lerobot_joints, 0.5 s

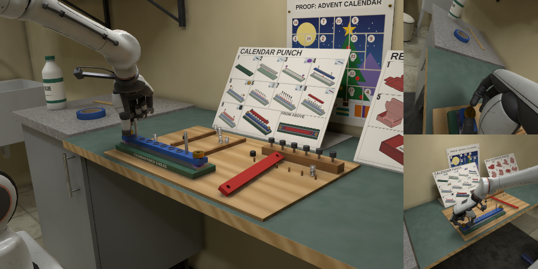R joints -16 -2 117 25 43 -70, 530 242 915, 2 2 -100, 62 78 3, 16, tips 24 39 154, 25 91 157, 9 62 100, -14 58 89, -31 58 80. Torso joints 363. Base. Camera -57 -750 1229, 63 72 -28, 74 -67 -5
{"j1.pos": -16.5, "j2.pos": -2.2, "j3.pos": 116.9, "j4.pos": 25.0, "j5.pos": 43.5, "j6.pos": -70.4, "grip.pos": 12, "thumb_x.pos": 24.1, "thumb_y.pos": 39.4, "thumb_z.pos": 154.2, "index_x.pos": 25.3, "index_y.pos": 90.8, "index_z.pos": 156.6, "middle_x.pos": 9.3, "middle_y.pos": 62.4, "middle_z.pos": 100.4, "ring_x.pos": -14.0, "ring_y.pos": 57.9, "ring_z.pos": 89.2, "little_x.pos": -31.0, "little_y.pos": 57.8, "little_z.pos": 80.2, "t1.pos": 362.6, "forward.pos": 0.0, "left.pos": 0.0, "turn_left.pos": 0.0}

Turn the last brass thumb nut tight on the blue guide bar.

{"j1.pos": -16.5, "j2.pos": -2.2, "j3.pos": 116.9, "j4.pos": 25.0, "j5.pos": 43.5, "j6.pos": -70.4, "grip.pos": 7, "thumb_x.pos": 24.2, "thumb_y.pos": 42.2, "thumb_z.pos": 155.0, "index_x.pos": 25.2, "index_y.pos": 85.4, "index_z.pos": 156.6, "middle_x.pos": 8.3, "middle_y.pos": 61.4, "middle_z.pos": 105.7, "ring_x.pos": -14.0, "ring_y.pos": 56.9, "ring_z.pos": 93.7, "little_x.pos": -30.1, "little_y.pos": 55.3, "little_z.pos": 84.3, "t1.pos": 362.6, "forward.pos": 0.1, "left.pos": 0.0, "turn_left.pos": 0.0}
